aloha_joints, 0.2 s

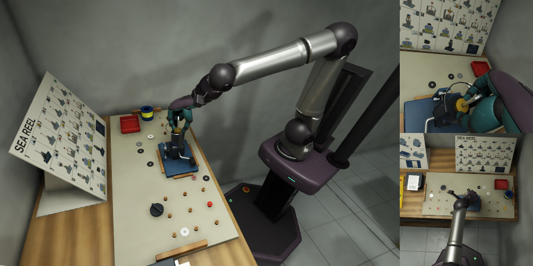R joints 21 7 -2 101 -26 42 52, 490 -230 1029, 7 4 -100, 51 -86 0, 10, tips 15 30 124, 15 66 125, 7 45 64, -10 41 58, -21 41 52. Torso joints 576. Base. Camera 809 232 1484, -52 -57 -64, -79 61 9
[0.366, 0.116, -0.042, 1.756, -0.460, 0.741, 0.908, 0.11, 0.015, 0.030, 0.124, 0.015, 0.066, 0.125, 0.007, 0.045, 0.064, -0.010, 0.041, 0.058, -0.021, 0.041, 0.052, 0.576, 0.000, 0.000, 0.000]

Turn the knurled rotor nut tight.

[0.279, 0.151, -0.063, 1.717, -0.619, 0.885, 1.247, 0.10, 0.015, 0.029, 0.124, 0.015, 0.066, 0.126, 0.007, 0.045, 0.065, -0.009, 0.041, 0.059, -0.021, 0.040, 0.052, 0.575, 0.000, 0.000, 0.000]
